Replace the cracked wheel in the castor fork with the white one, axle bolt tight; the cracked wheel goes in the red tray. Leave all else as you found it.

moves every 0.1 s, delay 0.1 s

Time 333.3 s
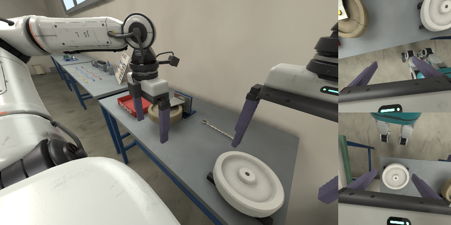C534 R548554282500600500436500576128e584499217 L484568324500600500565500424128e409505319 E550534

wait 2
L501500503500498499500
L501499507499495497500
L502499511498492495500
L503500514497490494500e493521506
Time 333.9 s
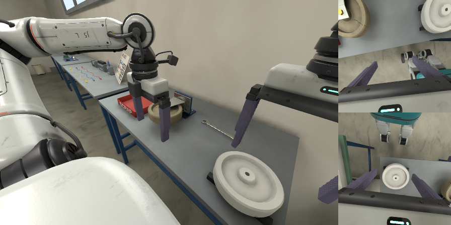C534 R548554282500600500436500576128e584499218 L484567326503600499568497427128e407509319 E550534

L504501518496488493500e493526508
L505502521495486492500e494530509
L506505523494484492500e497534511
L509508523493483492500e501538513
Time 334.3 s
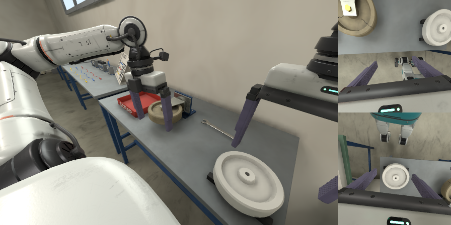C534 R548554282500600500436500576128e584499217 L486568334516599494580484443128e405522324 E550534

L512511523491483493500e506540515
L516515522490484494500e513541518
L522518520490485496500e520543519
L528519516489487498500e528540521
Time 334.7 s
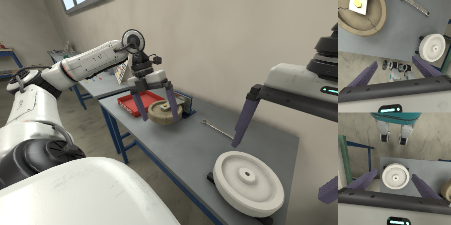C534 R548554282500600500436500576128e584499217 L494575345529594483590467471128e410541331 E550534

L535519513489488500500e536533521
L541518509491490502500e544527521
L544516504493492505500e548520519
L545512501496494507500e553512517
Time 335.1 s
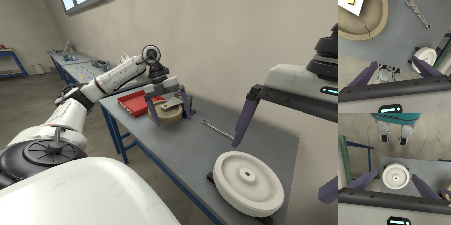C534 R548554282500600500436500576128e584499217 L511583349529592473594467491128e429553340 E550534

L546508499499495508500e553502514
L545504496501495509500e552496510
L542500495504495510500e552489507
L538496496506496509500e547486503
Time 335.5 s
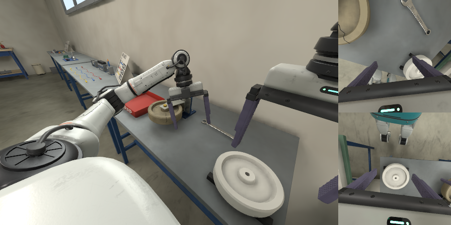C534 R548554282500600500436500576128e584499217 L531585348517595476598482498128e454552345 E550534

L534493497508496509500e545482500
L529491498509495508500e540479498
L524489499510495507500e533480496
L519489499509496505500e527482496
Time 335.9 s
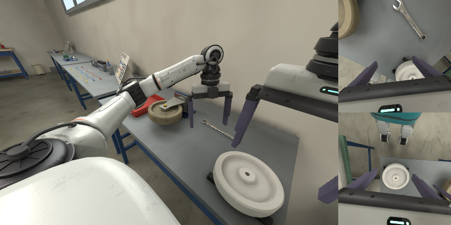C534 R548554282500600500436500577128e584499218 L543581347506599487600494503128e472543344 E550534

L515490500508497504500e522486495
L511492501507498503500e517489495
L508495500505498502500e509490497
Re500500500 L504496500e505495498
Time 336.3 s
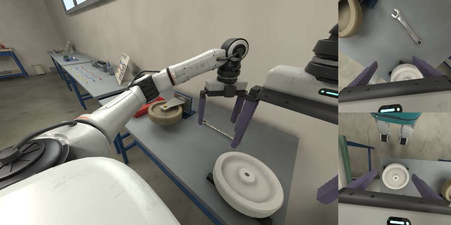C534 R548554282500600500436500576128e584499218 L549577347500600499600500507128e480538342 E550534

L501498500501500500500
hold
hold
hold
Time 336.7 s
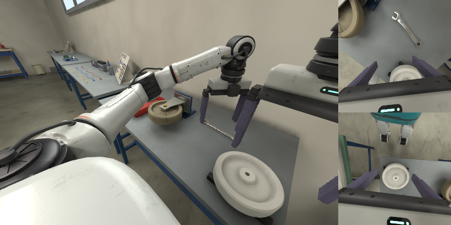C534 R548554282500600500436500576128e584499218 L550577347500600500600500507128e480538342 E550534

B500500501
B500500505
B500500511
B500500517
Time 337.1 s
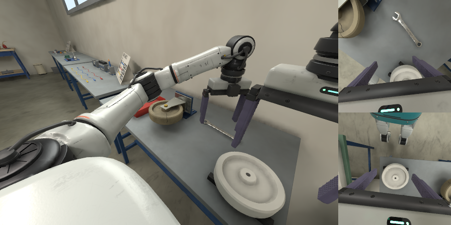C534 R548554283500600500436500576128e584499217 L550577347500600500600500507128e481538342 E550534

B500500524
L499500500 B500500531
B500500537
R499500501 B500500542
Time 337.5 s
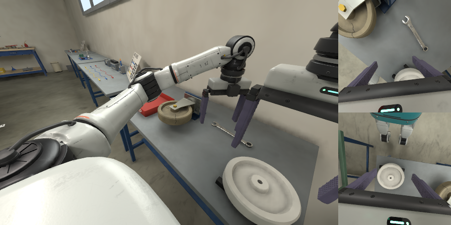C534 R548554282500600500436500576128e584499218 L549577347500600500600500507128e480538342 E550534

B500500547
L500500501 B500500552
L499500501 B500500558
B500500563
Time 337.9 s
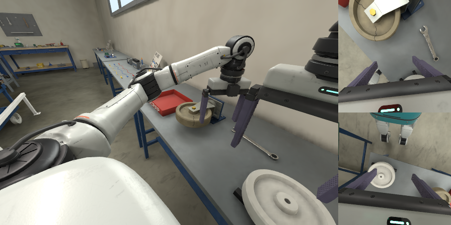C534 R548554283500600500436500576128e584499218 L549577347500600500600500507128e480538342 E550534

B500500566
B500500570
B500500573
B500500576
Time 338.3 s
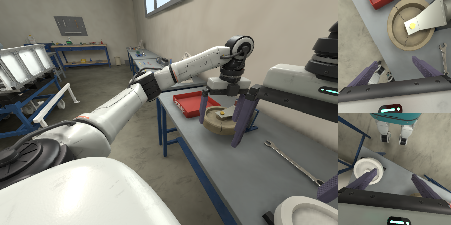C534 R548554283500600500436500576128e584499218 L549577347500600500600500507128e480538342 E550534

B500500579
B500500581
L499500500 B500500582
B500500583
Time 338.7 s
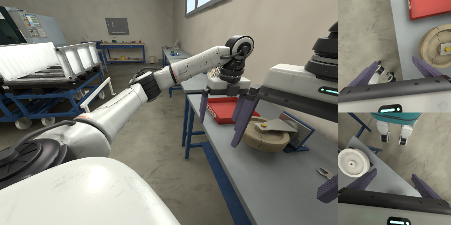C534 R548554283500600500436500576128e584499215 L549577347500600500600500507128e484538342 E550534

L500500500500499500500 B500500583
B500500583
B500500582
B500500581
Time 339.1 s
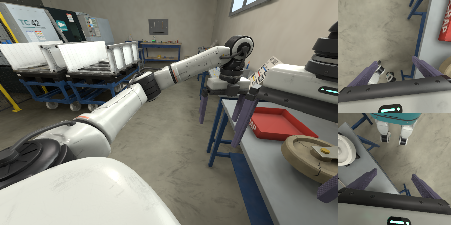C534 R548554283500600500436500576128e584499215 L549577347500600500600500508128e483538342 E550534

B500500580
B500500578
B500500575
B500500571
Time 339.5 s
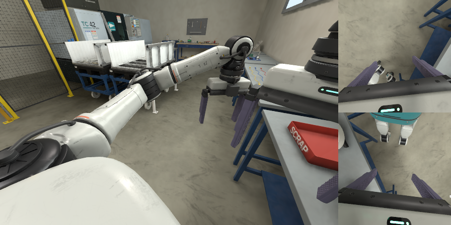C534 R548554283500600500436500576128e584499218 L549577347500600500600500508128e479538342 E550534

B500500568
B500500564
B500500560
B500500555
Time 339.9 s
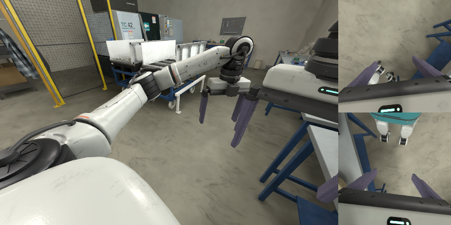C534 R548554283500600500436500576128e584499218 L549577347500600500600500508128e479538342 E550534

B500500550
L501500499 B500500545
B500500539
B500500533
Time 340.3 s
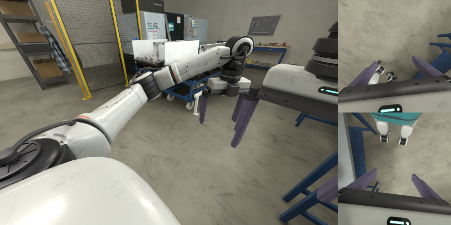C534 R548554283500600500436500576128e584499218 L549577347500600500600500508128e480538342 E550534

B500500527
L500499500500501500500 B500500520
B500500514
R501500499 L501500499 B500500508
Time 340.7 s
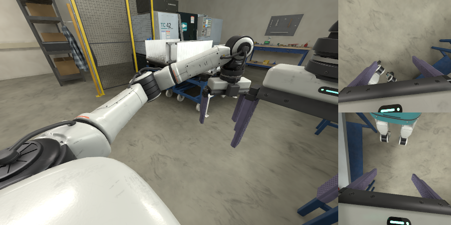C534 R548554283500600500436500576128e584499217 L549577347500600500600500507128e480538342 E550534

B502500503
L501500500 B507500500
B515500499
L501501501 B525500500
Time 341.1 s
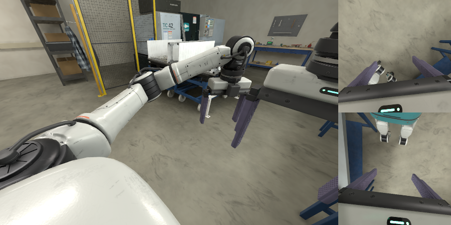C534 R548554283500600500436500576128e585499218 L550577347500600500600500507128e480538342 E550534

B533500500
B541500500
B548500501
B553500501
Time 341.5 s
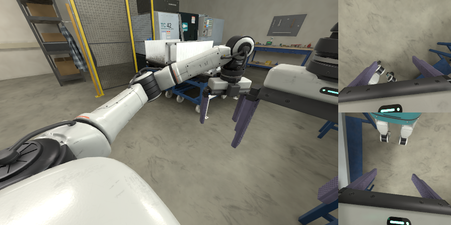C534 R548554283500600500436500576128e582499216 L550577347500600500600500507128e478538340 E550534

B558500500
B562500500
B566500501
B568500501
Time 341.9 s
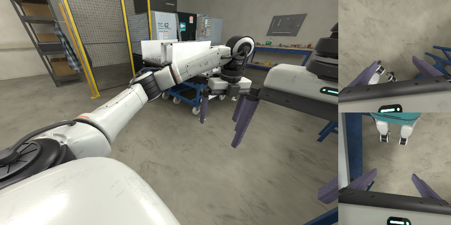C534 R548554283500600500436500576128e584499218 L550577347500600500600500507128e480538342 E550534

B568500500
B568500500
B567500500
B564500500
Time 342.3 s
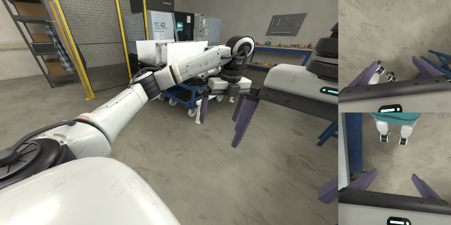C534 R548554282500600500436500576128e581499215 L550577347500600500600500507128e477538339 E550534

B560500501
B556500501
B551500500
B544500500
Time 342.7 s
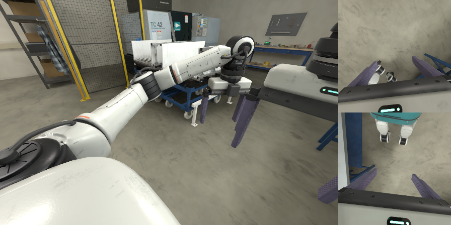C534 R548555282500600500436500576128e584499217 L549577347500600500600500507128e480538342 E550534

B536500500
B529500500
B521500500
B512500500
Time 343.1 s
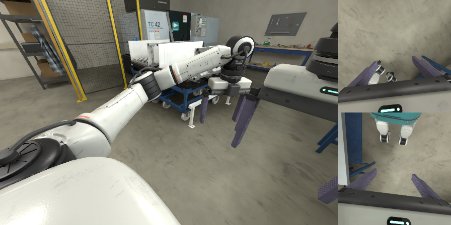C534 R548555282500600500436500576128e584499217 L549577347500600500600500507128e480538342 E550534

hold
B501500496
B502500488
B505500480
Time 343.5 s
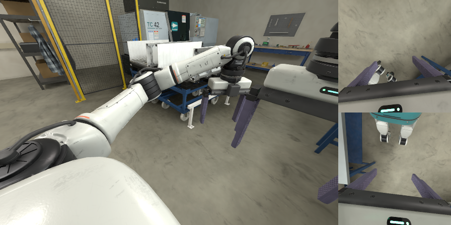C534 R548554282500600500436500576128e584499218 L550577347500600500600500507128e479538342 E550534

B508500473
L501500500 B509500467
R501500500 B510500460
R501500499 L501500499 B512499453
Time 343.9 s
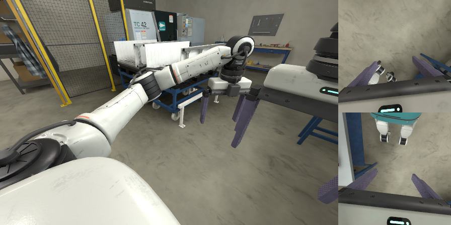C534 R548554282500600500436500576128e584499217 L550577347500600500600500507128e480538342 E550534

B514499447
B515499442
B515499438
B516499433
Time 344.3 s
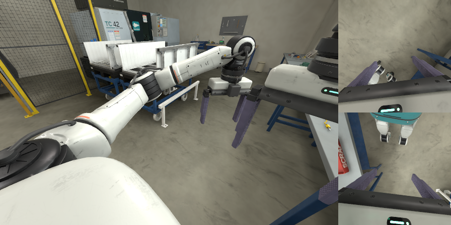C534 R549554282500600500436500576128e585499217 L550577347500600500600500507128e480538342 E550534

B518499428
L501500500 B519499425
B519499423
B519499420
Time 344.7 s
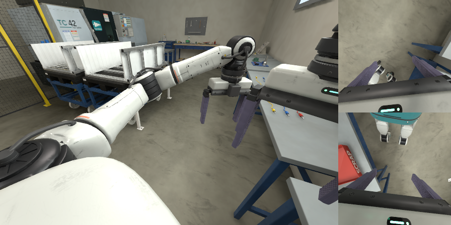C534 R549555282500600500436500576128e584499217 L550577347500600500600500507128e480538342 E550534

B520498419
B521498418
B521498418
B520499418
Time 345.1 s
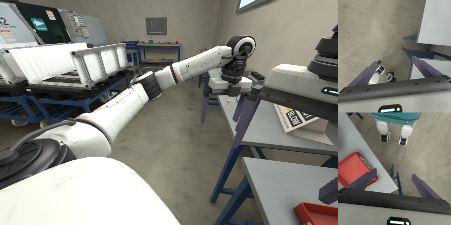C534 R549555282500600500436500576128e583499220 L550577347500600500600500507128e475538341 E550534

B519499419
B519499421
B519498424
B519499427
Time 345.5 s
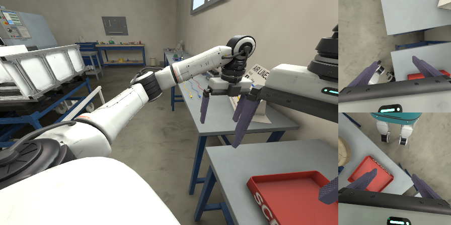C534 R549554282500600500436500576128e584499219 L550577347500600500600500507128e476538341 E550534

B517499431
B516499435
B515499440
B514499445
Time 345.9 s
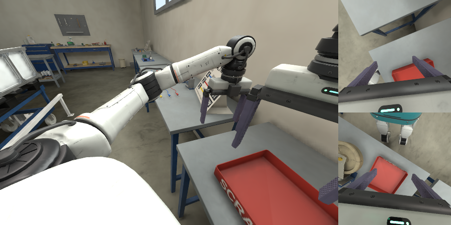C534 R549554282500600500436500576128e584499217 L550577347500600500600500507128e480538342 E550534

B512499451
B510500457
L499500500 B509500463
B508500470
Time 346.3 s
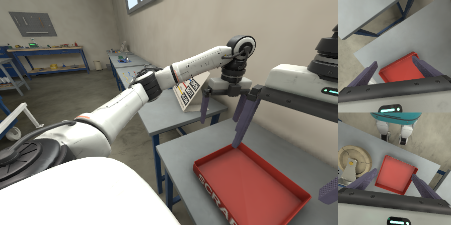C534 R549554282500600500436500576128e585500217 L550577347500600500600500507128e480538342 E550534

B506500478
L499500500 B504500485
R498499501 L498499500 B502500492
R499500501
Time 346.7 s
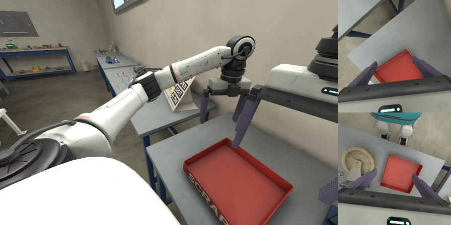C534 R548554283500600500436500576128e584499218 L550577347500600500600500507128e480538342 E550534

hold
hold
hold
E498500
E485502
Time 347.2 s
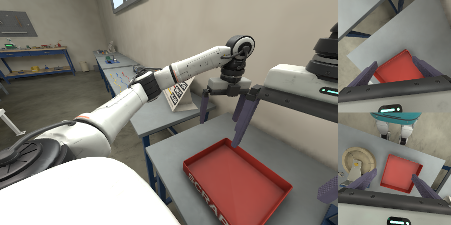C534 R548555283500600500435500576128e584499218 L549577347500600500600500507128e480538342 E550534

E461506
E429511
E398516
E373520
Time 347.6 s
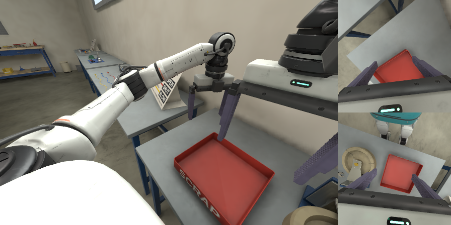C536 R532554294500600500418500557128e583499240 L517576356500600500595500532128e451537334 E535536

E356522
E348523
E350523
E363521
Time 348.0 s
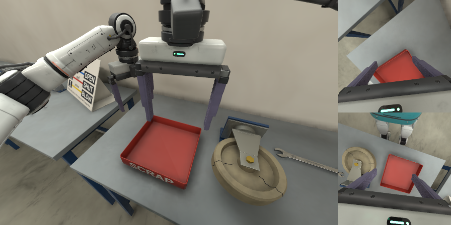C541 R491551302500600500400500505128e563496284 L444574347500600500563500578128e401535292 E503541

E385517
E414513
E448508
hold
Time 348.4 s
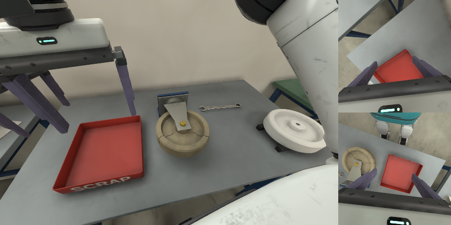C546 R455550289500600500410500456128e526495309 L392572306500600500517500599128e381533237 E473545

hold
hold
hold
hold
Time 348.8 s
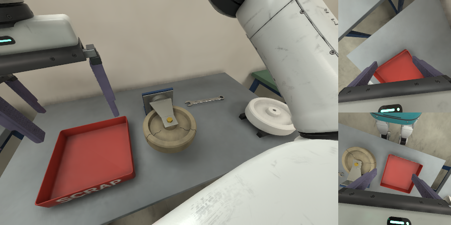C546 R453550288500600500412500453128e524495310 L390572302500600500513500599128e381533233 E472546

hold
R504501504500502500460
R510503509500505500460
R518506518500510500460
R527508527500515500500
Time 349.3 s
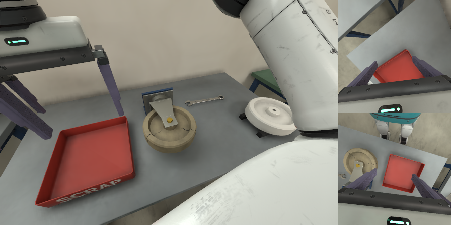C546 R457551292500600500408500460127e529495313 L390572302500600500513500599128e381533233 E471546

R535510535500520500460
R540512540500523500460e545506515
R543513542500524499460e547507512
R543513543500524499500e546509509
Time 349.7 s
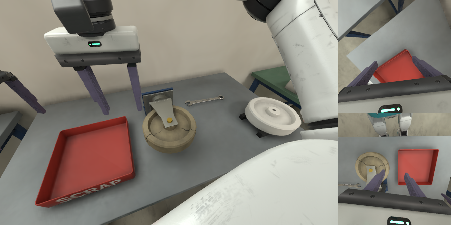C546 R476557312499600500400499497048e548498319 L390572302500600500513500599128e381533233 E471546

R543513543500524499500e545511506
R543513542500524499500e543512503
R543513543500524499500e540513500
R543513543500524500500e536514499
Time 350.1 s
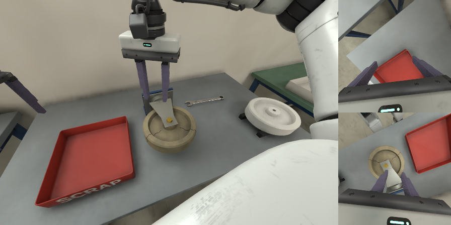C546 R496563331499600500406500534048e568504321 L390572302500600500513500599128e381533233 E471546

R543513543500524500500e534515498
R543513542500524499500e530513496
R542516542501524499500e526512495
R541518541501523499500
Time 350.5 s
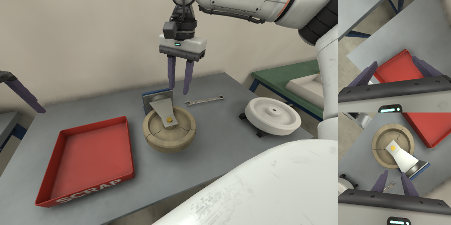C546 R515569349500600500425500566048e582510319 L390572302500600500513500599128e381533233 E472546

R540522540500522499500
R538527538501521500500
R536533536501520500500
R534536534501519500500
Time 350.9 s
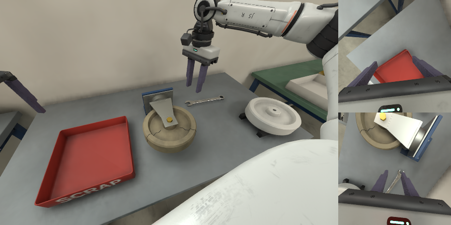C546 R531582366499600499450500586048e589517318 L390572302500600500513500599128e381533233 E471546

R532537532501518499500e505513501
R529535530501516499500e501510502
R523529524501514500500
R518523519501511500500
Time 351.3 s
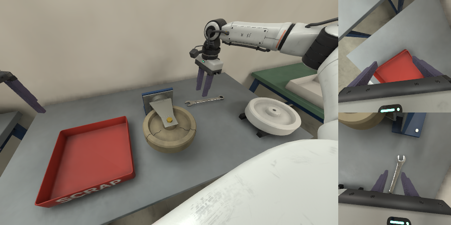C546 R543597377500600499471500596048e590523319 L390572302500600500513500599128e381533233 E471546

R512515513501507500500
R507509508501504500500
hold
hold
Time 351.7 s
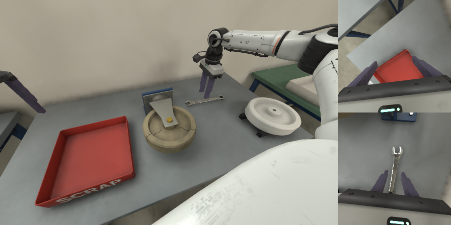C546 R546600380500600500477500597048e590525319 L390572302500600500513500599128e381533233 E472546

hold
hold
R500504501
R499508500
R499515500
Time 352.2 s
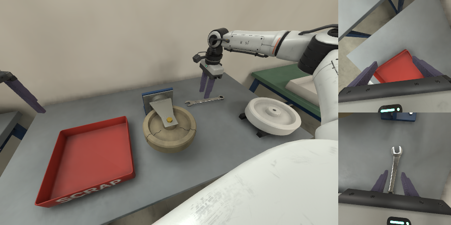C546 R546601380500600500477500597048e590525320 L390572302500600500513500599128e381533233 E471546

R499520500499501500500
R499520500
R499517500
R500512500
